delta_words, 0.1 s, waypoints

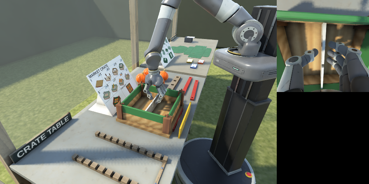R 96 587 923, 8 100 -2, 89 -8 -46, 30, tips 0 -27 176, 30 26 178, 0 26 178, -30 25 178. Base. Camera 677, -1 51 86, 100 2 0

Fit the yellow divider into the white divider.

R up 19 tipaway 0t500499500i500501500m500500500r500501500 B500500500
